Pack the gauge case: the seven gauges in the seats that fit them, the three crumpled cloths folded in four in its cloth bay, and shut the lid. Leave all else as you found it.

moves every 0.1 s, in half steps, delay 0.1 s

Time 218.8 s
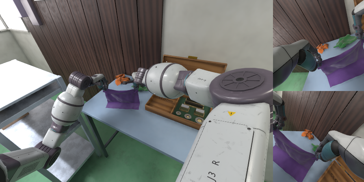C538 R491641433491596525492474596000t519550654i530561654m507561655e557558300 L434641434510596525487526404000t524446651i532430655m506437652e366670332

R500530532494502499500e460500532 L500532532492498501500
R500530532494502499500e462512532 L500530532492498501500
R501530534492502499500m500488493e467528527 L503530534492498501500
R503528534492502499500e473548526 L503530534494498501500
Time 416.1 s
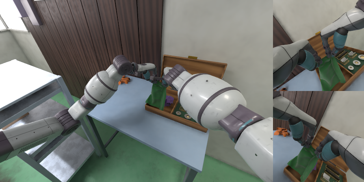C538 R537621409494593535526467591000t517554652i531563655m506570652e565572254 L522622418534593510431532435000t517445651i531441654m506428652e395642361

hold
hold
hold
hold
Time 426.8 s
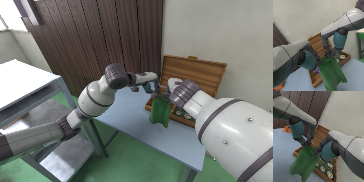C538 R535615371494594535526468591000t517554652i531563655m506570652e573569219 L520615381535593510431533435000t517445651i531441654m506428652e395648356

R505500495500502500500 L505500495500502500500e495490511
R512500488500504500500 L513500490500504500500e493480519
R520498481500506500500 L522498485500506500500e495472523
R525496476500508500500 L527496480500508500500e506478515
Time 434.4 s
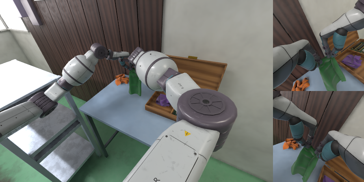C538 R497616447492594533527470592000t517554652i531563655m506571652e537569297 L482617457533594507430529434000t517445651i531441654m506427652e361622377

R480544474500500502500e512518488 L482544474
R480542473 L482542472
R480542471 L480542471
R479544469498500500500 L479542469
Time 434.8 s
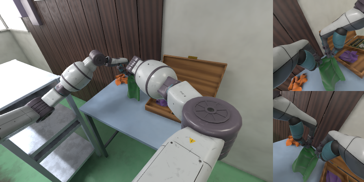C538 R493625442491594533527470592000t517554652i531563655m506571652e540574295 L478626452533594508430529435000t517445651i531441654m506427652e354628374

R478542471 L478542471e459522483
R478542471 L478542471
R478540471 L478540471
R479542469e509520489 L479542469
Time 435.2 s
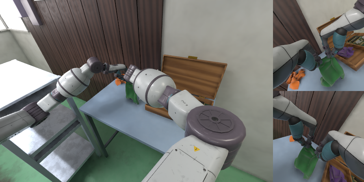C538 R488635435491594533527471592000t517554652i531563655m506571652e542581291 L473636445533594507430529435000t517445651i531441654m506427652e344635369

R479542469e509518489 L478540471
R502486512e497494505 L500498500
hold
L500500500
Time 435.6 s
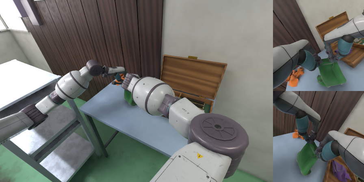C538 R486640432491594533527471592000t517554652i531563655m506571652e543583291 L472637444533594507430529435000t517445651i531441654m506427652e344635369

hold
hold
hold
hold
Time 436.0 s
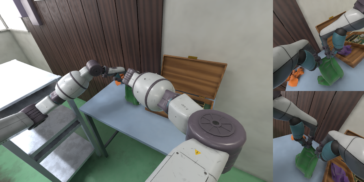C538 R487637434491594532527471592000t517554652i531563655m506571652e543581291 L472637444533594507430529435000t517445651i531441654m506427652e344635369

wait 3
Le503506495
Le520526487
Le537546477
Le548554471
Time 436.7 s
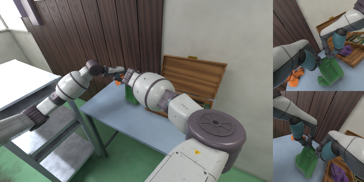C538 R487637434491594532527471592000t517554652i531563655m506571652e542581291 L472637443533594507430529435000t517445651i531441654m506427652e348640367

Le554552470
L500500500e558548470
Le560546467
Le564542467
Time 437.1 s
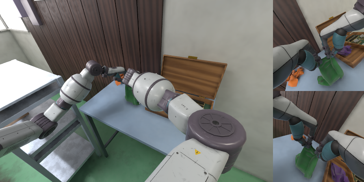C538 R487637434491594532527471592000t517554652i531563655m506571652e542581291 L472637443533594507430529435000t517445651i531441654m506427652e360650361

L500500500e566540467
Le568536466
Le572530466
L500500500502498502500e574526465
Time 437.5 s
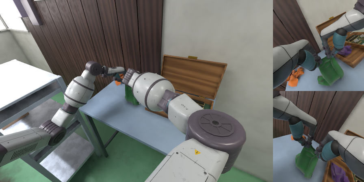C538 R487637434491594532527471592000t517554652i531563655m506571652e542581291 L472637443533594507430530435000t517445651i531441654m506427652e374657354

L500502500e574522465
Le559514474
hold
hold
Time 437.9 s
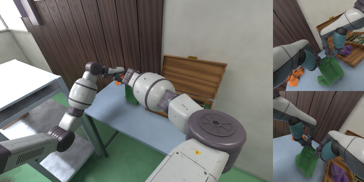C538 R488637434491594532527471592000t517554652i531563655m506571652e542581291 L472637443533594507430530435000t517445651i531441654m506427652e385660348

hold
hold
hold
hold
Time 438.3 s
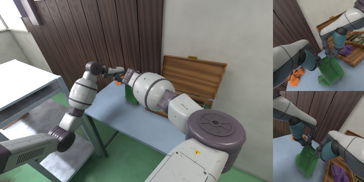C538 R487637434491594532527471592000t517554652i531563655m506571652e542581291 L472637444533594508430529435000t517445651i531441654m506427652e385660348

hold
R495508493 L495506495
R490516485 L490516487e471510496
R485526476 L483526476e449518493
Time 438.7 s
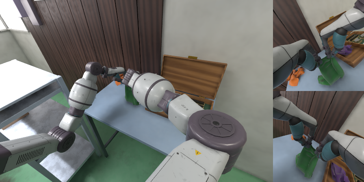C538 R487638433491594532527471592000t517554652i531563655m506571652e543581291 L472638443532594508430530435000t517445651i531441654m506427652e384661348

R482528470 L478530471e449524485
R477534465 L477536467
R479536465 L479536467498500498500
R481536466 L479536467
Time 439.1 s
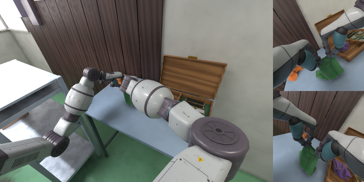C538 R482645426491594533527471592000t517554652i531563655m506571652e545587288 L467645436533594508430530435000t517445651i531441654m506427652e374667343

R479536469500500500500e507520489 L477536467
R477534469e505518491 L477536469
R477536469e503520492 L477536469498500500500
R477538467498500500500 L477536469496500503500
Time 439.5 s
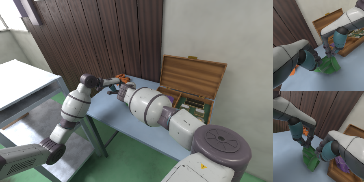C538 R478652419491594533527470592000t517554652i531563655m506571652e546592286 L463652429533594507431530434000t517445651i531441654m506427652e368673336

R479536469496500501500 L479536469
R481536468 L479536469
R479538469496500503500 L477538469498502500500
R477536469e503522490 L477536469
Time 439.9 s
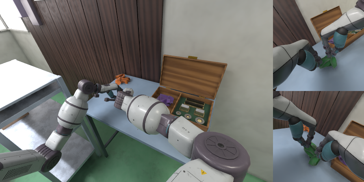C538 R474659413491595531527472592000t517554652i531563655m506571652e546595284 L459659423532595506430528434000t517445651i531441654m506427652e364676331

R477534469e501518492 L477536469496500503500
R477534467498500500500 L479534467
R477534465496500503500 L479532465496500503500
R477532463496500503500 L479530463496500503500
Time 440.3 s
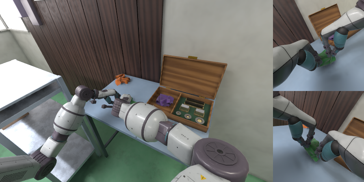C538 R469667406490595530528474593000t517554652i531563655m506571652e547601282 L454667415531595504430526434000t517445651i531441654m506427652e357681322

R479526465496500503500e503514492 L477526465496500503500
R482520470496498503500 L482522470496500503500
R487516478 L485516478
R492510489498500500500 L492508489
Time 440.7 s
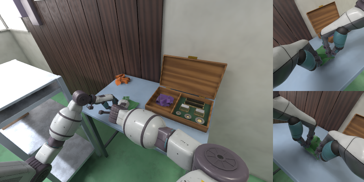C538 R465671399488595528527476593000t517554652i531563655m506571652e547604280 L450671409530595502430524433000t517445651i531441654m506427652e353684316

L497504496498500500500
hold
hold
Lt508473487
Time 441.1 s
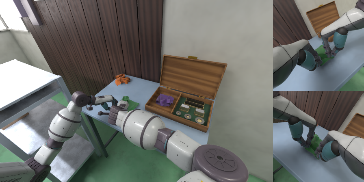C538 R465672399488595527528477593000t517554652i531563655m506571652e547605280 L449672409530596502430523433000t517445651i531441654m506427652e353684316

Lt507484493i499506497m500502499
Lt505508500i500488502m500492501
Lt505522502i500476501m499486502
Lt505526503i500477501m499486502
Lt501521502i499482500m500492501
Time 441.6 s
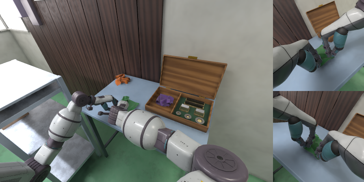C538 R465672399488595527528477593000t517554652i531563655m506571652e547604280 L449672409530596502429523433005t520451651i531430655m506420653e353684316

Li499492499
Lt499503500
hold
hold
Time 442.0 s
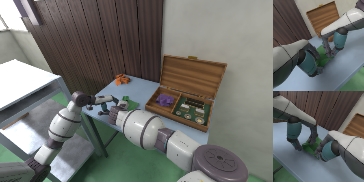C538 R465672399488595527528477593000t517554652i531563655m506571652e547604280 L449672409530596502429523433038t521471653i530413654m506413654e353684316

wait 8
L497488505
L493474509500496502500
L490460518499492504500e514490524
L489456524499490506500e519486532
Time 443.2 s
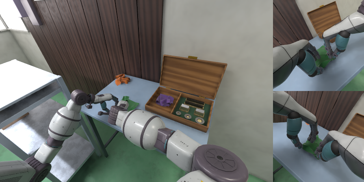C538 R465672399488595527528477593000t517554652i531563655m506571652e547604280 L448667410528596502431522431038t521471653i530413654m506413654e354683319

L489460536499490506500
L491472548499490508500
L492480558499490508500
L490484562501488508500
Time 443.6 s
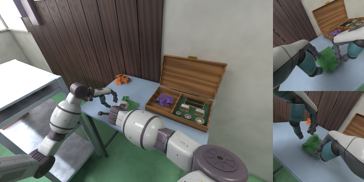C538 R465672399488595527528477593000t517554652i531563655m506571652e547604280 L446661418524597503435519427038t521471653i530413654m506412654e356680325

L491486564501488508500
L492486562501488508500
L492484562499488508500
L492486562499488508500
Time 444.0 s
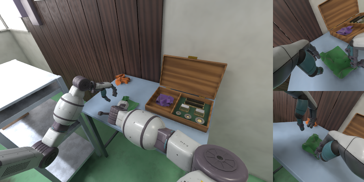C538 R465672399488595527528477593000t517554652i531563655m506571652e547604280 L444658431518598505440515421038t521471653i530413654m506412654e359674335

L493486564501488508500
L492488562501488508500
L493488549501490508500
L495490537
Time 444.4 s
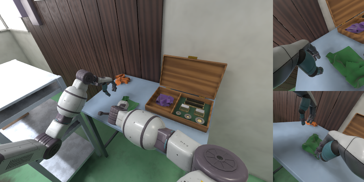C538 R465672399488595527528477593000t517554652i531563655m506571652e547604280 L442656445511599505447510416038t521471653i530413654m506412654e364666345

R500500498 L497496519502496502500
L499500506502498502500
hold
hold
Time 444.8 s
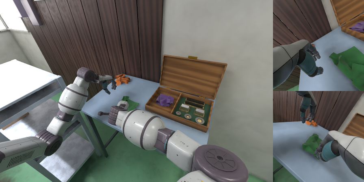C538 R465672399488595527528477593000t517554652i531563655m506571652e547605280 L441655448510599506448510415038t521471653i530413654m506412654e364665346

hold
L500500500
Rt508528487i497478490m500498499
Rt506508496i499496498m500505501
Rt505484501i499516500m500513503
Rt505475502i499523500m500515503
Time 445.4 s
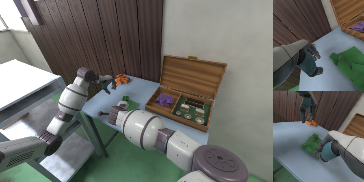C538 R465672399488595527528477593000t516552651i531566655m506576653e547605280 L441655448510599506448511415038t521471653i530413654m506412654e364665346

Rt506472502i498524499
Rt501485500i499513499
Rt500496500i499504500
Ri500499500
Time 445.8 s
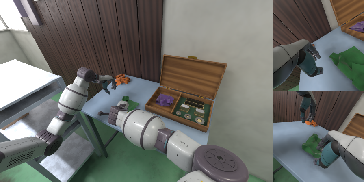C538 R465672399488595527528477593040t522527653i530588654m506587655e547605280 L441655448510599506448511415038t521471653i530413654m506412654e364665346

hold
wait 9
R504490497 L504502501500506500500
R505480493 L510504503500514500500
R511466488502500498500 L517504504500522500500
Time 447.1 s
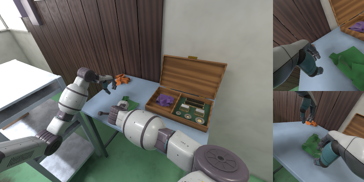C538 R466670398488595528528476593038t522528654i530587655m506587655e548604279 L442655448510599506444510418038t521471653i530413654m506412654e364664347

R514462484e516472488 L521506503500528502500
R522462481501500496500 L523506505500530502500
R527466480501498494500 L523506505498532500500
R533474479501496494500 L523508505498532500500
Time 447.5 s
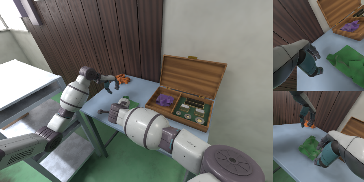C538 R470662395491595529527474593038t522528654i530587655m506587655e552598276 L447657448510599503428509431038t521471653i530413654m506412654e364661351

R539478478503496494500e527476464 L523506505500532500500
R543482476503496494500e527478462 L523508505500532502500
R543482476503496494500e527480460 L525506505500530502500
R541480476503496495500e526480458 L525508505500530500500
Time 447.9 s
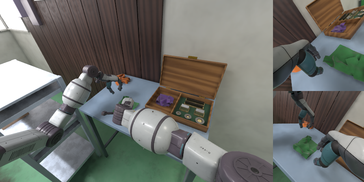C538 R478658390495595531522471593038t522528654i530587655m506587655e557594268 L451658449508600501414508449038t521471653i530413654m506412654e366656356

R543480478503496495500 L525508505500532500500
R543480476503496494500 L523512505500532502500
R541482476503496494500 L523514503500530502500
R541482476503496494500 L522520501498530502500
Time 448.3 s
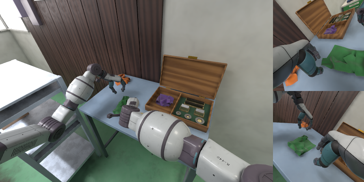C538 R486654386498594533519468593038t522528654i530587655m506587655e561592261 L456660450508600500406507467038t521471653i530413654m506412654e369652359

R543482478503496494500e520478457 L524522501501532504500
R543480478503496494500e518476457 L525524503501532504500
R543480476503496494500e518478455 L522524501501530504500
R541484474503496494500e518484453 L520526501501530504500
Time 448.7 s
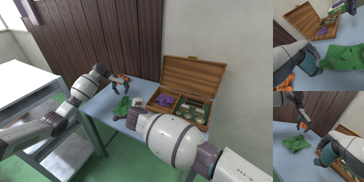C538 R496650381501593536514465592038t522528654i530587655m506587655e566587250 L461666450504600498400504492038t521471653i530413654m506412654e375644364

R541484476503496494500 L522526501503530504500
R534484483 L520518501502526502500
R524488486502498498500 L514514500500518502500
R511494492
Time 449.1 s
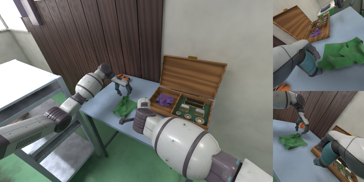C538 R503647377504593537511463592038t522528654i530587655m506587655e568585243 L464670450502600498400502509038t521471653i530413654m506412654e380640366

L500502500500502500500
hold
hold
L500502502500494500500
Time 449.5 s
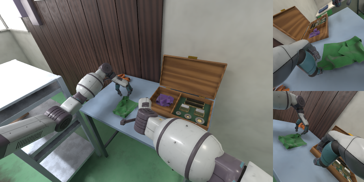C538 R503647376504593538511462592038t522528654i530587655m506587655e569585241 L465670450502600498401502511038t521471653i530413654m506412654e381639367

L500504502500486500500
L498506500500478500500
R500500500 L496506501500472500500
L494508501500468500500
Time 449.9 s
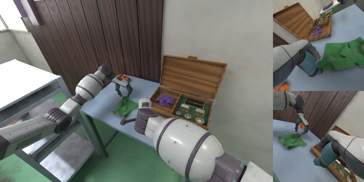C538 R504647376504593538511462592038t522528654i530587655m506587655e569585241 L464671450502600498400502500038t521471653i530413654m506412654e380642365

L494508501500468500500
L496506501500474500500
L498504500500482500500
L500502500500490500500
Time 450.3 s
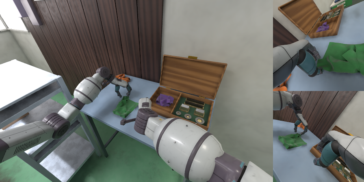C538 R504647376504593538511462592038t522528654i530587655m506587655e569585241 L464672451502600498402502479038t521471653i530413654m506412654e376648361

L500502500
hold
hold
L500506500
L500510500
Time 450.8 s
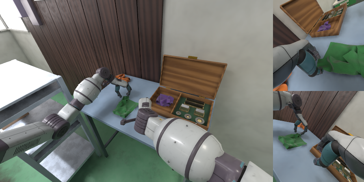C538 R504647376504593538511462592038t522528654i530587655m506587655e569585241 L464673451502600498403502477038t521471653i530413654m506412654e376649361

L500516500
L498518500
L498518500
L500512500
